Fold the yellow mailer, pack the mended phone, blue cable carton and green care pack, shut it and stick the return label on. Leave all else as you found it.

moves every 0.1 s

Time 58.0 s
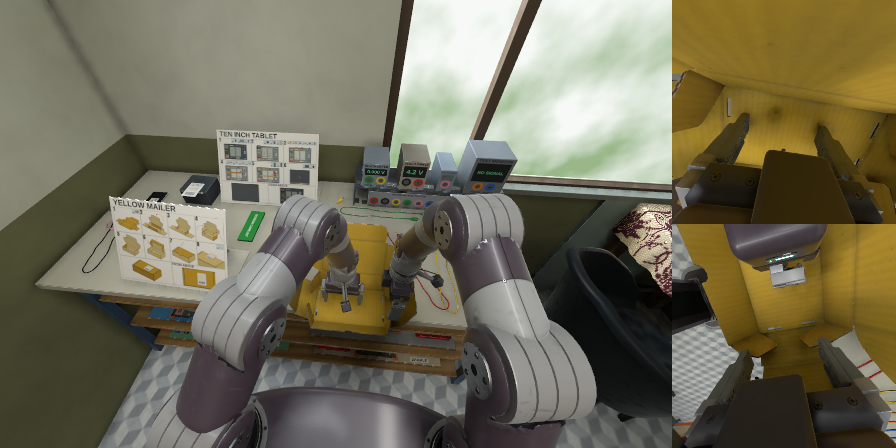C546 R537684346494600497511504599094e543569311 L502701355500600505599500489094e486582324

R493504497
R492504498
R492504498
R494504497
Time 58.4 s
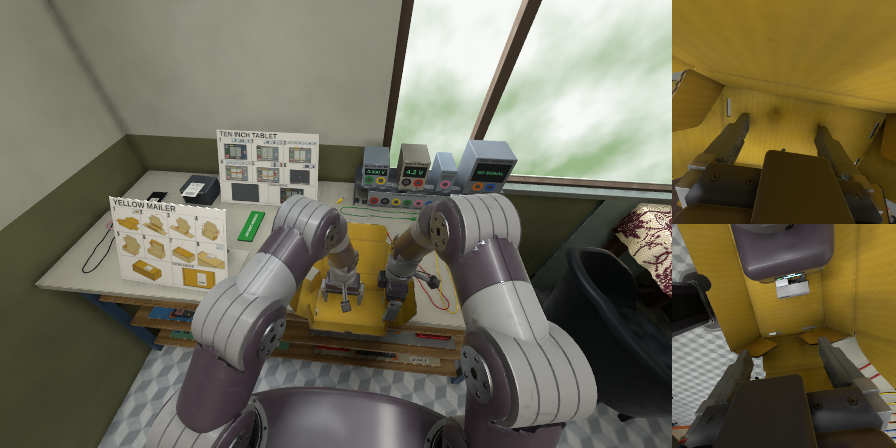C546 R535684346494600497511504599094e542569310 L502701355501600505599500489094e486582323

hold
hold
hold
R499505502501500500482 L495484496499500496460
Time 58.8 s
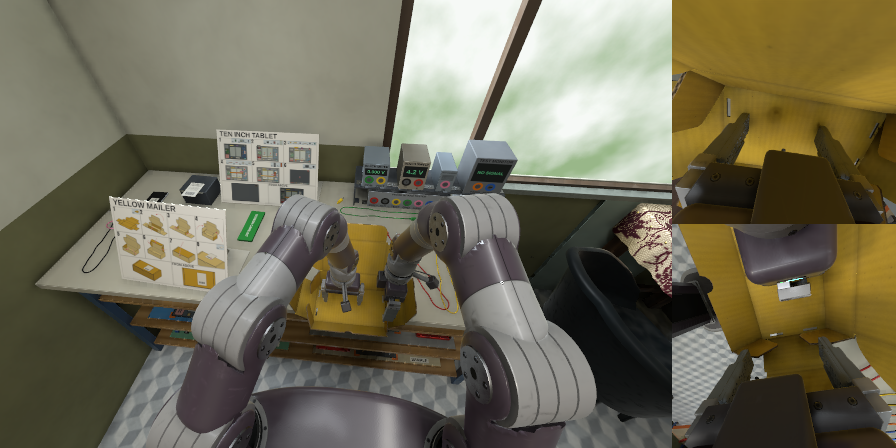C546 R534684346494600496511504599094e541569310 L502701355501600505599500489094e486582323

R498506505503500499500 L489464494498500494460
R498507505504500499500 L486452493498500493464
R498507504504500499500 L484452492497500492500
L480453492497500490500
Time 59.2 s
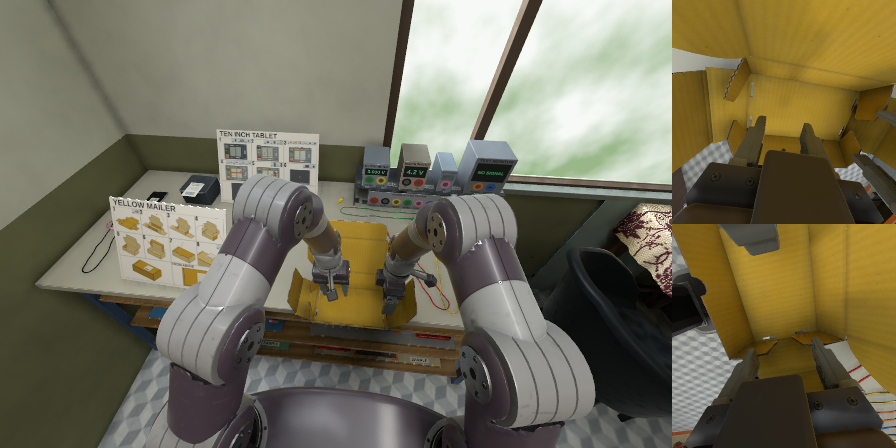C546 R534685349495600502511499599076e541569310 L496682352512599501599488489050e476567317

R499507499 L475457493497500489500
R499507498501500500500 L469462494497500487500
L464468495497500487500
L459480499498500487500
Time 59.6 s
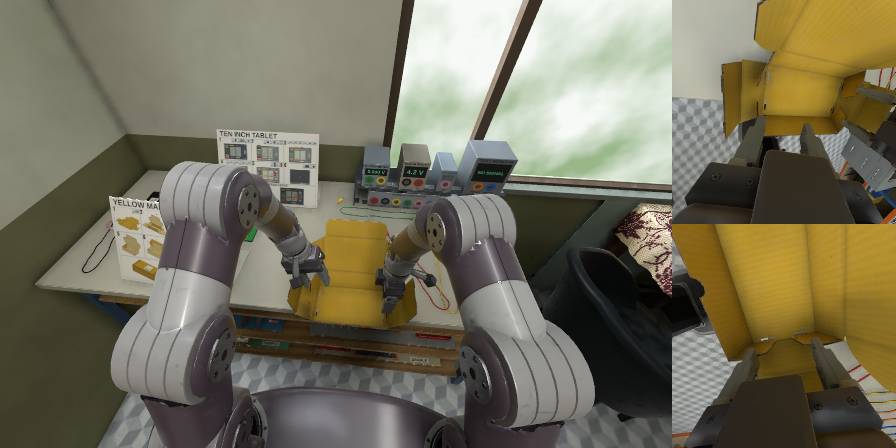C546 R534685349495600502511498599076e541569310 L482667350530595498595470490050e461557310

L454491502498500488500
L452500504498500488500
L453506504498500489500
L458517504499500491500
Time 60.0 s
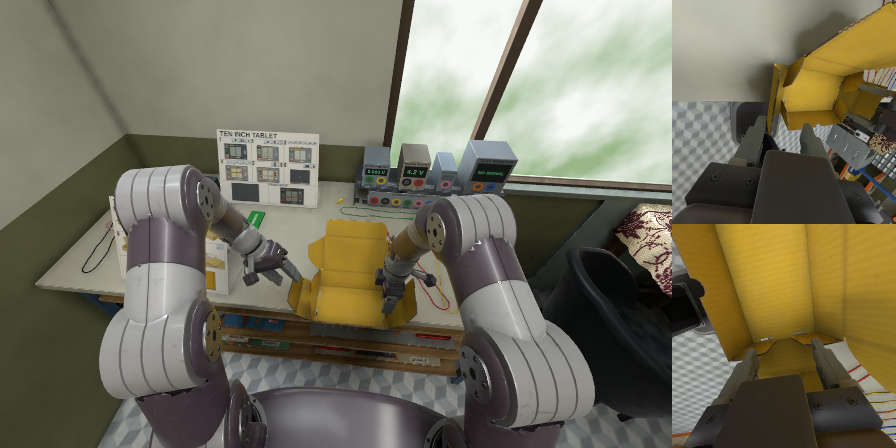C546 R534685349495600502511498599076e541569310 L463668352547588496588453491050e446560312

L464528503499500494500
L478539501500500498500
L494546500501500502500
L508548499501500505500
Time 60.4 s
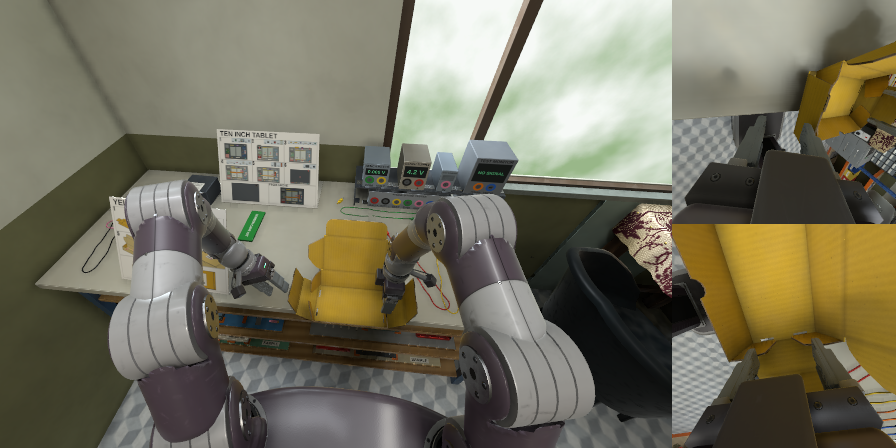C546 R534685349495600502511498599076e542569310 L456685352549587496587451491050e437572321

L515544498501500506500
L515527498
L513508498
L516493498500500495500
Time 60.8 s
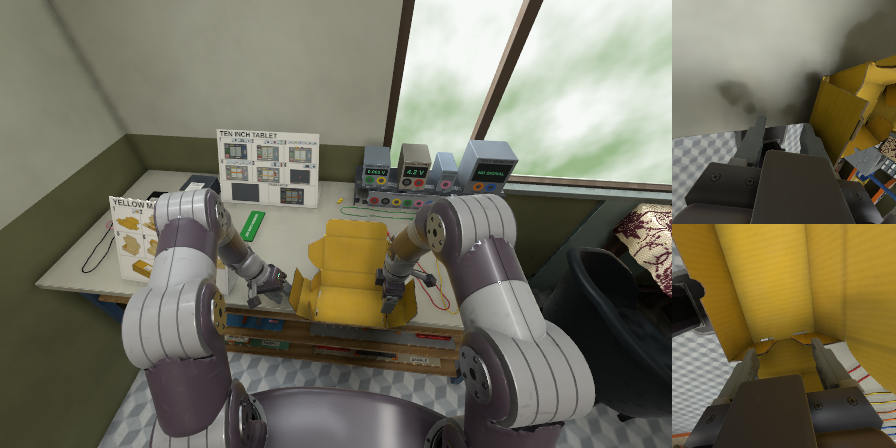C546 R534685349495600502511498599076e541569310 L462694352546589496588454490050e441580325

L521486497499500488500
L524486497499500486500
L526489497499500487500
L527492497499500489500
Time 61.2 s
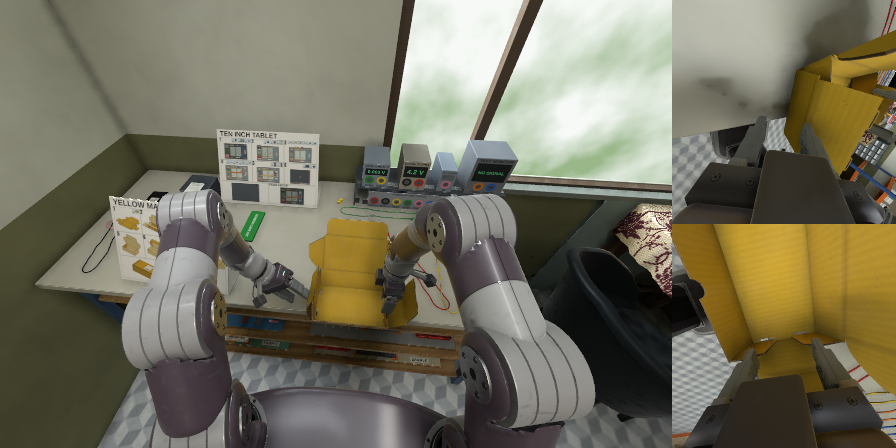C546 R534685349495600502511498599076e541569310 L472689351561579494578438491050e441580325

L526494497499500490500
L516497497499500494500
hold
L502499499
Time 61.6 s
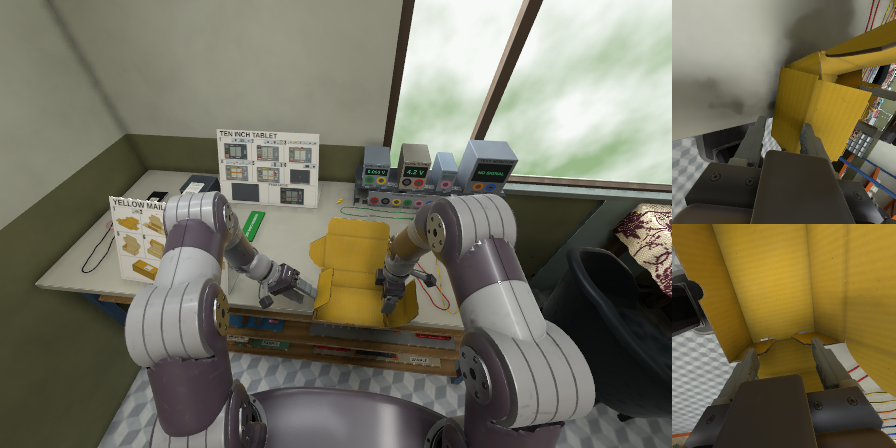C546 R534685349495600502510498599076e541569310 L477688350567574494574433492049e443582326

hold
R501507496500500500484
R501509496
R501511497
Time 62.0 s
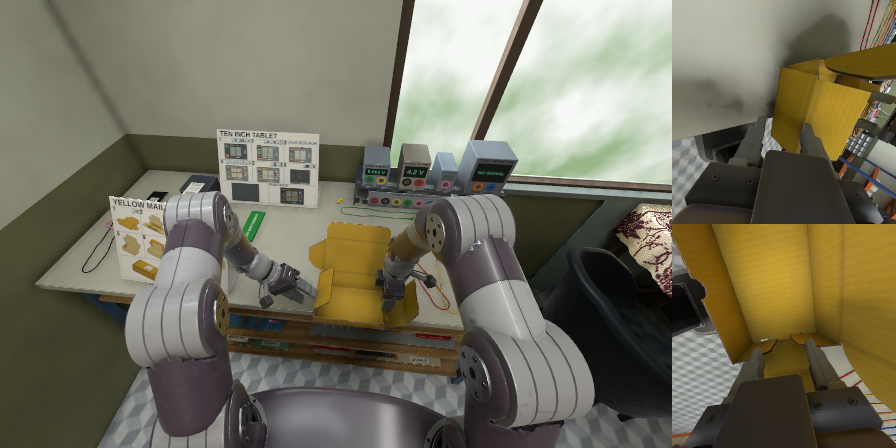C546 R534685349495600503511498599059e541570310 L478688350567574494574433492049e443582326

hold
hold
hold
hold
R501510497499500500488
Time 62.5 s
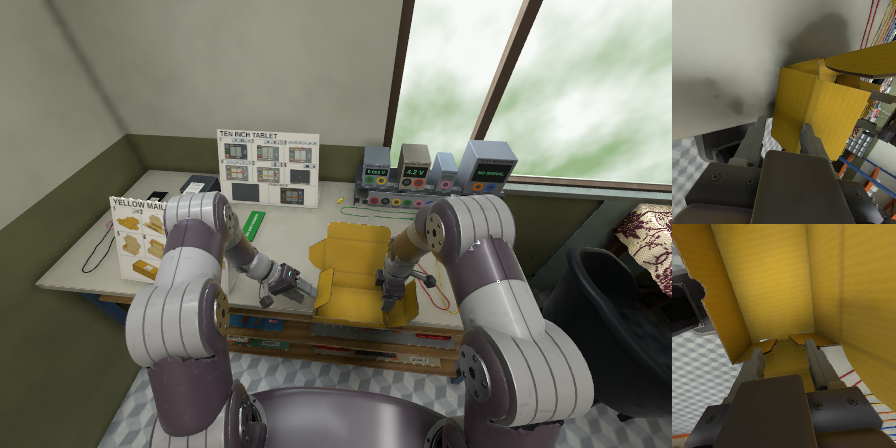C546 R534686350495600503510498599057e541570311 L478688350567574494574433492049e443582326

R501512498
hold
hold
hold
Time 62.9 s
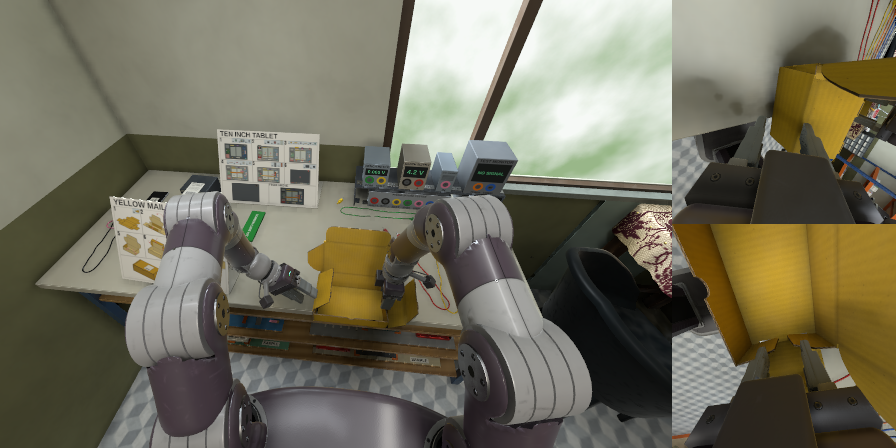C546 R534686350495600503510498599046e542571311 L478688350567574494574433492050e443582327

hold
hold
R502511497499500500489
R501512496
